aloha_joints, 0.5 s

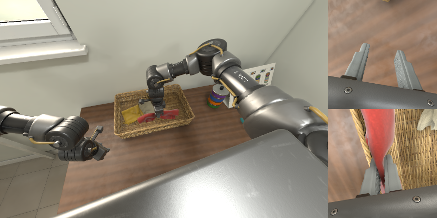R joints 88 14 -112 92 -68 -2 83, 504 -116 183, -2 0 -100, 100 -8 -2, 8. L joints 89 26 -124 137 -71 -44 149, 393 212 196, 34 -3 -94, -72 -65 -24, 40. Torso joints 898. Base. Camera 120 -24 784, 56 -19 -81, -32 -95 0
[1.560, 0.453, -2.160, 2.396, -1.238, -0.769, 2.607, 0.36, 1.531, 0.238, -1.946, 1.609, -1.193, -0.030, 1.445, 0.07, 0.898, 0.000, 0.000, 0.000]

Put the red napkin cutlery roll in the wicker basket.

[1.561, 0.453, -2.160, 2.397, -1.238, -0.769, 2.608, 0.36, 1.471, 0.032, -1.976, 1.213, -1.167, 0.089, 1.274, 0.06, 0.898, 0.000, 0.000, 0.001]
